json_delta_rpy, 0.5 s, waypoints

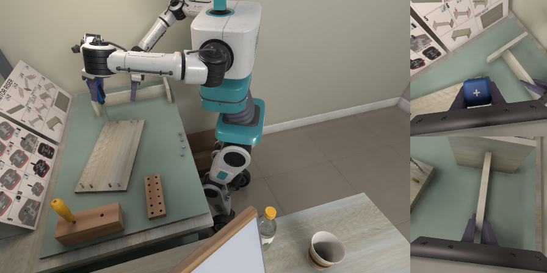R 597 -104 799, 30 17 -94, 50 -87 0, 16. L 616 120 955, 32 1 -95, 7 -100 1, 42. Base. Camera -105 863 1534, 20 -69 -69, -97 -25 -4

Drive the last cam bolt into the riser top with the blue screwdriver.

{"right": {"position": {"x": -0.3, "y": 0.2, "z": 0.0}, "rotation": {"roll": 0.3, "pitch": 0.2, "yaw": 0.0}, "grip": 0.00}, "left": {"position": {"x": -1.6, "y": 1.0, "z": -11.3}, "rotation": {"roll": 0.4, "pitch": 0.7, "yaw": -0.2}, "grip": 0.25}, "base": {"forward": -0.2, "left": 0.0, "turn_left": 0.0}}
